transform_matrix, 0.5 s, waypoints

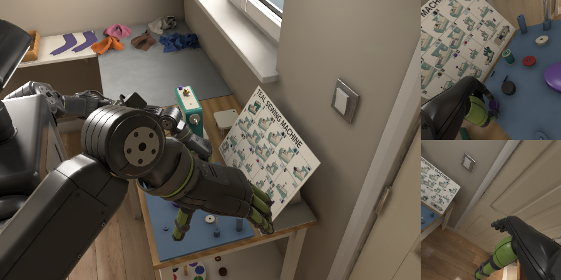R 360 -335 511, 0 0 -100, 100 0 0, 96, tips 15 -12 123, 21 106 124, 4 106 125, -13 107 122, -28 104 102. L 489 261 25, 0 0 -100, -87 50 0, 10, tips 15 -27 124, 16 -61 125, 6 -44 68, -10 -40 61, -21 -39 55. Base. Camera 261 -632 930, 22 73 -64, 96 -30 -1
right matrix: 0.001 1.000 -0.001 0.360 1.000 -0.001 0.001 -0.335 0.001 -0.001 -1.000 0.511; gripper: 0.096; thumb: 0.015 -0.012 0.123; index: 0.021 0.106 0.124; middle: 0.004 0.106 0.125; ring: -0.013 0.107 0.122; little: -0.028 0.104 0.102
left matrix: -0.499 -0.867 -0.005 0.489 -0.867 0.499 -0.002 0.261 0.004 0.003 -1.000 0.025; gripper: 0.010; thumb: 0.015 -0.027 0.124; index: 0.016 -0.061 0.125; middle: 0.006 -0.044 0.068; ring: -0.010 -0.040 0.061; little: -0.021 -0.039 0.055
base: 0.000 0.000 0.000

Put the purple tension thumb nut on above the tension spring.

right matrix: 0.001 1.000 -0.001 0.360 1.000 -0.001 0.002 -0.335 0.002 -0.001 -1.000 0.511
left matrix: -0.460 -0.888 -0.004 0.504 -0.888 0.460 -0.003 0.263 0.004 0.003 -1.000 0.086; gripper: 0.000; thumb: 0.017 -0.046 0.119; index: 0.018 -0.045 0.119; middle: 0.006 -0.044 0.063; ring: -0.010 -0.041 0.057; little: -0.021 -0.041 0.051
